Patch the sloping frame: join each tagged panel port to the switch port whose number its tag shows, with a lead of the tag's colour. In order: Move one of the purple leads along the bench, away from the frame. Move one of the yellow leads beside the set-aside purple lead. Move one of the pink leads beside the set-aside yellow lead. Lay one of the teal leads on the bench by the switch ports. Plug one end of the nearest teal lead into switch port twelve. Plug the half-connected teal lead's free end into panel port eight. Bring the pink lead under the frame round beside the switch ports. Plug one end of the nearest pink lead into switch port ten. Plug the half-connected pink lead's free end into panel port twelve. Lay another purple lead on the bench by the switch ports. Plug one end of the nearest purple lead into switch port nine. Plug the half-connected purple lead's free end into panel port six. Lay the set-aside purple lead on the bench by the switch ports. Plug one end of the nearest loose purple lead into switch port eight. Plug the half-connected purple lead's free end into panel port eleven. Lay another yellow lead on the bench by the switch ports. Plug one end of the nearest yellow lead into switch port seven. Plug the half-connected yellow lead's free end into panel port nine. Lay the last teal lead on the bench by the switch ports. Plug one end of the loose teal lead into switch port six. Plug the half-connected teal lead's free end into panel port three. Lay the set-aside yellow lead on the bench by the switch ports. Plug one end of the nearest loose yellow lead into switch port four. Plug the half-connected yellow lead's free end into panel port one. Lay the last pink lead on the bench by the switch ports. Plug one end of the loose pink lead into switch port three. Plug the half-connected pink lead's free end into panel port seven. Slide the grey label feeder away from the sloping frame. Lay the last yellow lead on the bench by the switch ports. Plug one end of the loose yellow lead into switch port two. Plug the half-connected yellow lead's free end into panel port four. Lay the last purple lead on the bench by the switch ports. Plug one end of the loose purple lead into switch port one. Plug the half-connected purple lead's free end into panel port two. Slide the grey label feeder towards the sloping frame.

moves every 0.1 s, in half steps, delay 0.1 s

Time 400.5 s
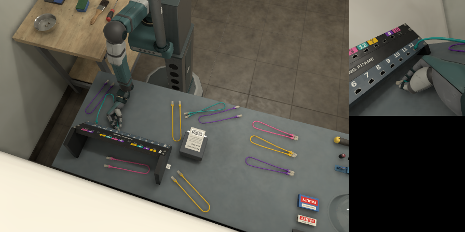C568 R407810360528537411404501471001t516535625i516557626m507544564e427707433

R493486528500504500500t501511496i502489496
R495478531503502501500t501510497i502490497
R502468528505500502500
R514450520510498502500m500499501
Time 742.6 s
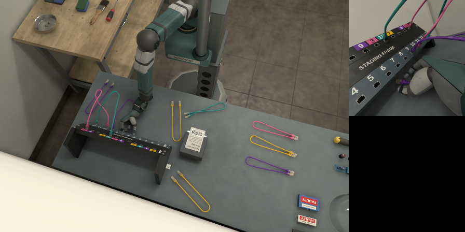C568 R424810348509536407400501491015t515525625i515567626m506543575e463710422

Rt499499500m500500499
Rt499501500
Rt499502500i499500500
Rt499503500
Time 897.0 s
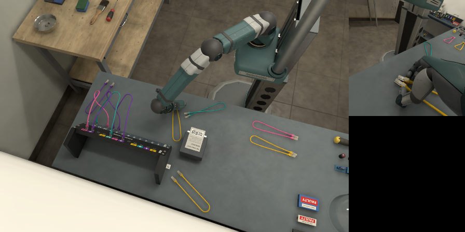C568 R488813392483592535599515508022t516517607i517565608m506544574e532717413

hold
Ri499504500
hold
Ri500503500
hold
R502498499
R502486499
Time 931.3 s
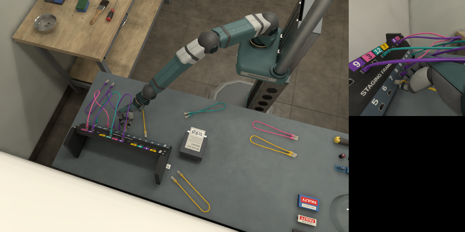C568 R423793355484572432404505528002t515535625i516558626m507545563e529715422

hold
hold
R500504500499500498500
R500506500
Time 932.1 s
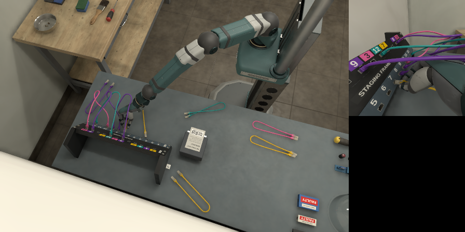C568 R423794355484572432404506529002t515535625i516558626m507545563e528717422

hold
hold
R500500500
hold
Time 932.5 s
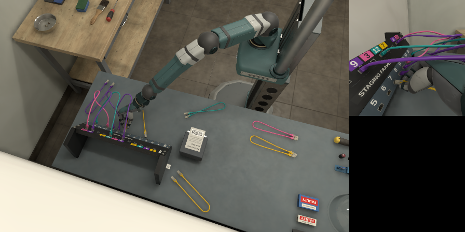C568 R422794355484572432404506529002t515535625i516558626m507545563e528717422

hold
R499498498501498502500
hold
hold
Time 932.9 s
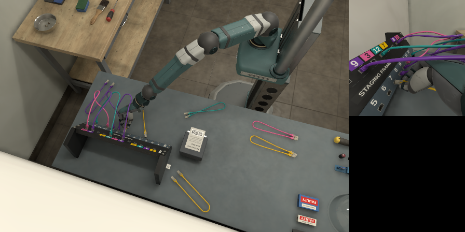C568 R422794355484572432404505528002t515535625i516558626m507545563e528717421

R500500500
hold
hold
R500500500499502498500
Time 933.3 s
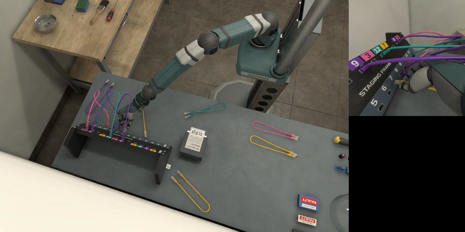C568 R422794355484572432404505528002t515535625i516558626m507545563e528717421

R499502503
R499502503499502498500
R498504501
R500502500501500497500
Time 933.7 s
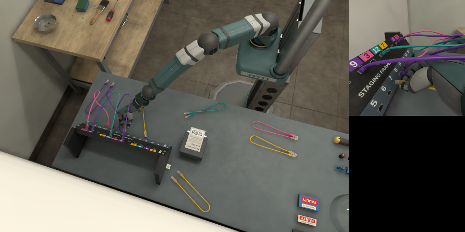C568 R422794355484572432404507529002t515535625i516558626m507545563e528717421

R500504500501500497500
hold
R499502498
R499502498
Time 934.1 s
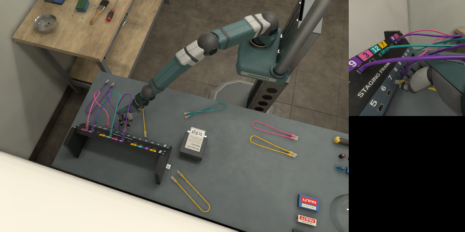C568 R422795355485572432405508529002t515535625i516558626m507545563e528718421

hold
R499502498
hold
Rt501510497i502490497
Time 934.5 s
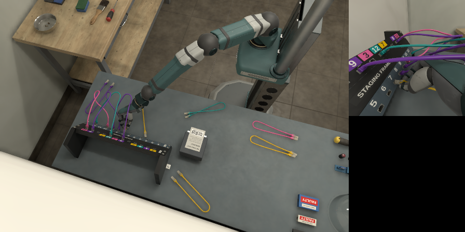C568 R422795355485572432405508529002t515535625i516558626m507545563e528719421

Rt501512496i502488496
Rt501513496i502487496
Rt502515495i502485494
Rt502511497i502488496m500501499
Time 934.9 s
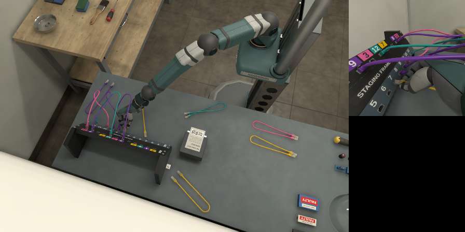C568 R422795355485572432405508529001t515535625i516558626m507545563e528719421

R499500498505498496500t501509497i501490497
R496500497508496494500m499500500
R496498497512494492500m500499501
R496498497513494494500t501510497
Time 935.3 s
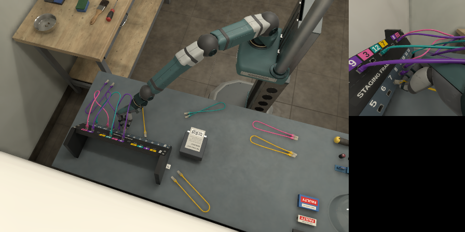C568 R422795354487574434404509528002t515535625i516558626m506546562e528720421

R497498495511492495500t501512497i502488496
R497498495509494496500t501514496i502487495
R499498494508494494500t502515495i503485494
R499498494506496495500t502517495i503484494m500501499
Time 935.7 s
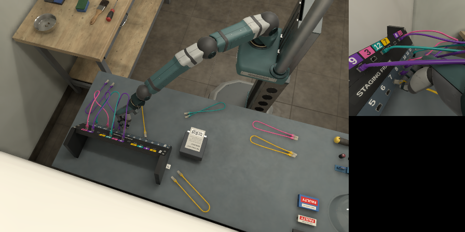C568 R421795355494580440404511524001t514534625i516557626m507544563e527724421

R500500491t502519494i503483493
R500502491502498499500
R500500491
hold
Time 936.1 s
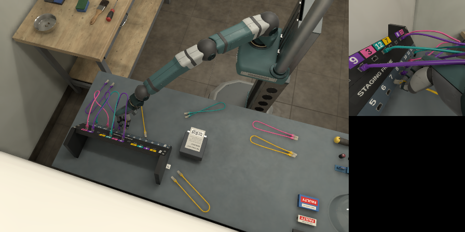C568 R421795354496581442403512523001t514535625i516556626m507545562e527727421

R501502493
R501502493
hold
hold
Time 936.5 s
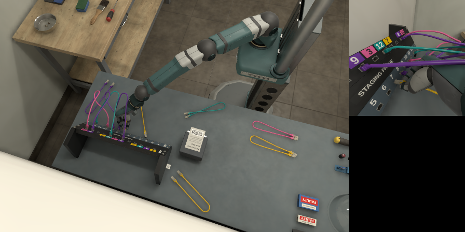C568 R421795354496581442403512523001t514535625i516556626m507545562e527728421

hold
R502502495496500502500
R504502494495502504500
R504502494494502505500
R504504494494502505500
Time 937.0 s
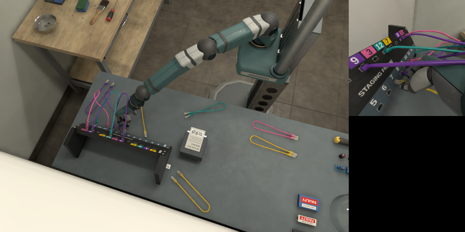C568 R421795354494580440403511524001t514535625i516556626m507545562e527726421

R504504494492504506500
R504504494491504504500
R504504494493502503500
R503504492494502505500
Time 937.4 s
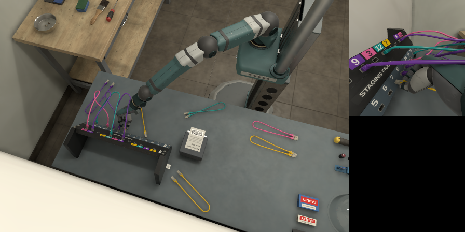C568 R422795353490576436404509526001t514535625i516557626m507545562e528722421

hold
hold
hold
R502504495
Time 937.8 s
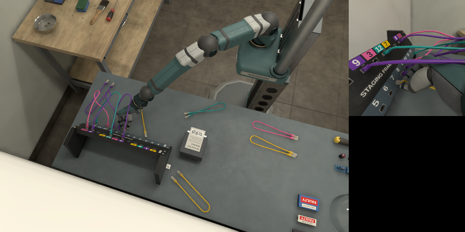C568 R422795353487574434404507526001t514535625i516557626m507545562e528721421

hold
hold
R502504495496500502500
R502504495495502503500
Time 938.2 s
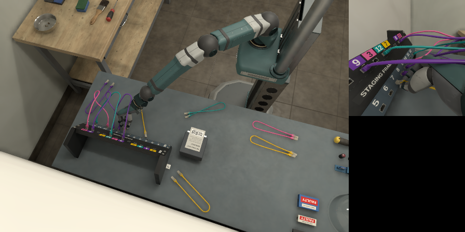C568 R422795353487574434404507526001t514536625i516557626m507545562e528720421

R502504495493502503500
R502504495494502505500
R502504495494502505500
R504504494493502503500
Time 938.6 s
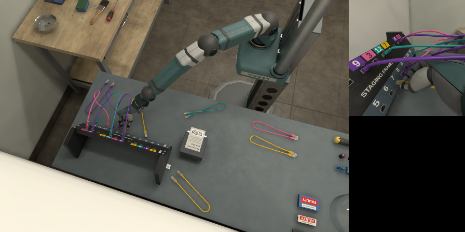C568 R422795353484571432404506528001t514536625i516557626m507545562e528719421

R503504492493502503500
R501504493494502505500
hold
hold
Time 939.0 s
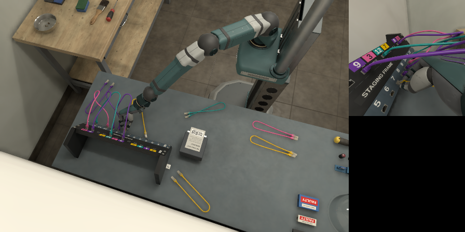C568 R422795353481568429405504529001t514536625i516558626m507545562e528718421

hold
hold
R501502493499500498500
R499502494
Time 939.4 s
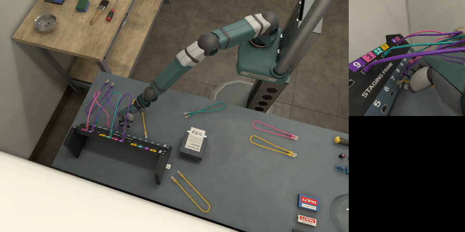C568 R422795353481567429405504529001t514536625i516558626m507545562e528718421

R499502494498502496500
R499502494
hold
hold
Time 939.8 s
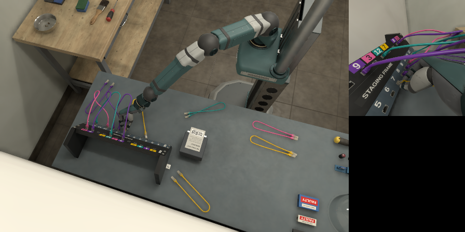C568 R422795353481567428405506530001t514536625i516558626m507545562e528719421

R499502494
hold
hold
hold
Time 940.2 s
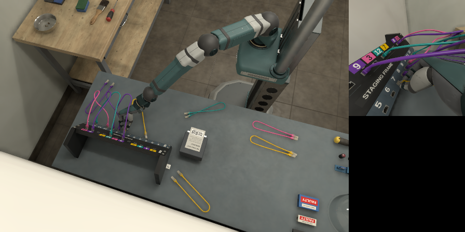C568 R422795352482567428405506530001t514536625i516558626m507545562e528719421

R500502496t502515495i503484495
R499502498t501506498i501493498
Rt500499500i500501500
Rt500497500i499503500
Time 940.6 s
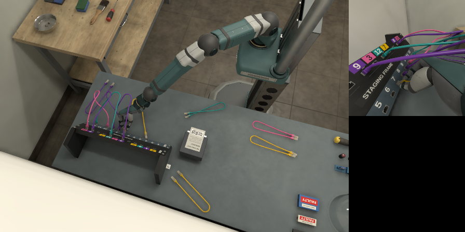C568 R422795353482567428405506530001t514536625i516558626m507545562e528719421

R502502499497500504500t500496500i499505500
R504502505494502507500t500494499i499506499m500499504
R504502509493502508500t501496500m500500505
R502502510491502509500t501498500i500505499m500497506
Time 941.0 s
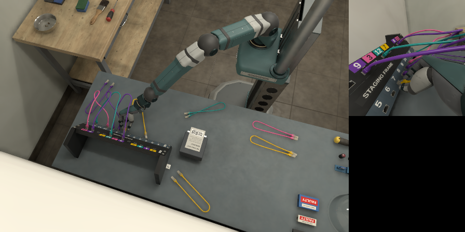C568 R422795352480565427405505531007t514531625i515561626m507545563e529718421

R503502512492502511500t501500500m499499508
R503504512492502511500m499501506
R503504512493502508500t500501500m499501507
R502502508494502505500i499503501m500501506
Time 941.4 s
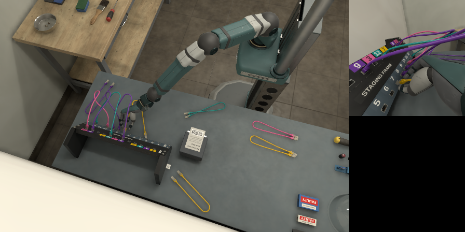C568 R423795354475561424405500532009t515529625i516564625m506543570e529717421

Rm500500506
R501502502
Ri499500500
Rt500506500i500495500m500500499
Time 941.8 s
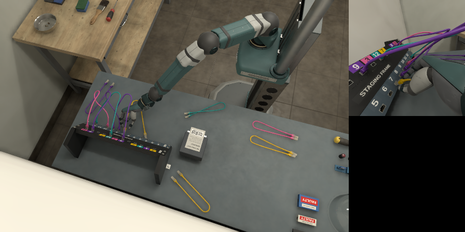C568 R423795355472557423406498533010t515530625i515566625m506543577e528717421

Rm500500497
Rt500506500i500495500
Rt500505500i501494500
Rt500505500i501495500
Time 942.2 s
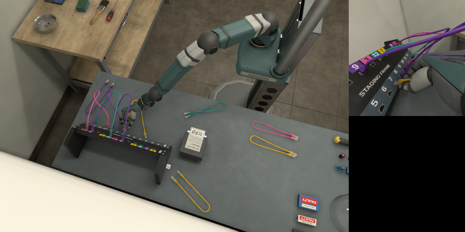C568 R423795355472557423406498533002t515535625i515562626m506543574e528717421

R500500500t500505500i501494500
Rt500504499i500496499
Rt501509497i501490497m500500498
Rt501510497i502489497m500500497
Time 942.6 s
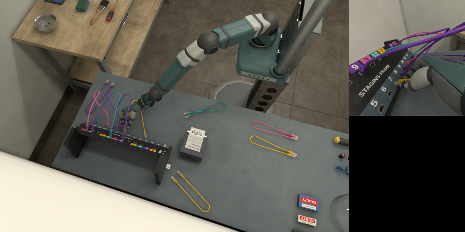C568 R423795355472557423406498533000t515538625i516559626m506543574e528717422

Rt501510497i502489497m500500497
R499500498i502490497m500500497
R500496496t501510497i501489497m500500497
R499496494t501511496i501488496m500500497
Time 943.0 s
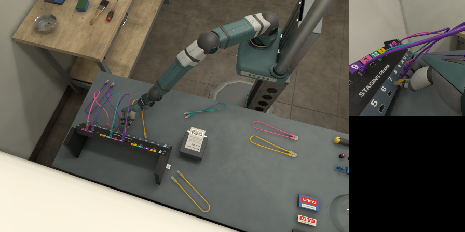C568 R423795355472557423406498533000t515539625i516558626m506543571e528717422

R498494490
R498496490t502513496i502487495m500500497
R498500492
R498502492500500500500
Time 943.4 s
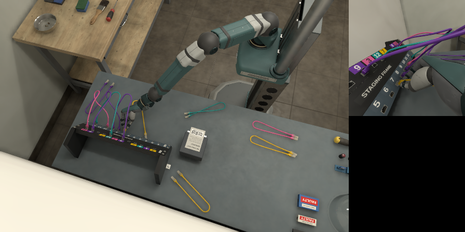C568 R423794354473557423405498532000t514539625i516557626m506544568e529717421

R497504493m500500497
R497504493500500500500
R497506493
R497506493m500501498
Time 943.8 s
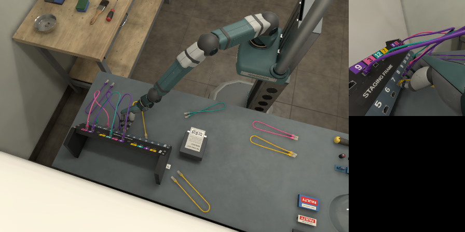C568 R422795353473557423405499532000t514539625i516556626m506544565e529718421

R497506493
hold
hold
R497502499
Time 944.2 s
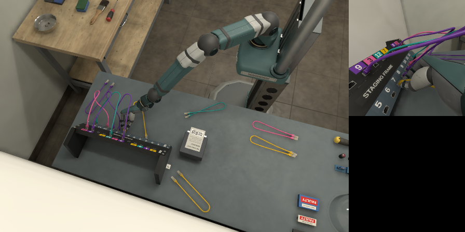C568 R422795353473557423405499532000t513539625i516556626m506545563e528719421

R499500503
R499498503
hold
hold
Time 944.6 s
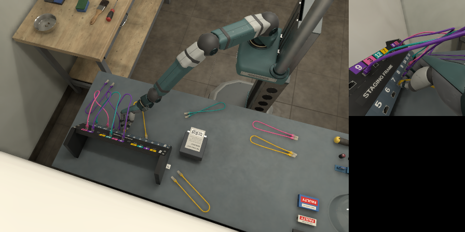C568 R422794353473557423405499532000t513539625i516556626m506545563e529718421

R501500502
hold
Ri502488496
Rt502507497i501493497m500500502
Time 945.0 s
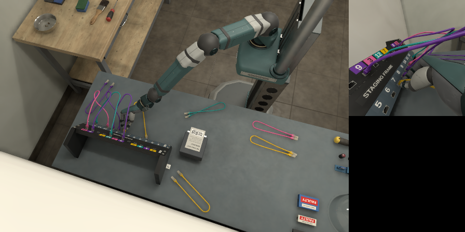C568 R422794353473557423405499532000t514539625i516556626m506545563e529718421

Rt502496499i500503499m500497504
Rt501489500i499510500m500499509
Rt501488500i499511500m500499509
Rm500501508
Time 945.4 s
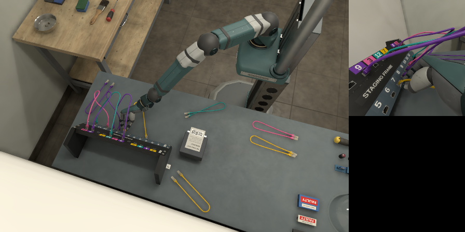C568 R422794353473557423405499532000t515535624i516559625m506543567e529718421

Rt500496500i499506500m500501507
hold
R498498501i499505501
R500488500i499505501
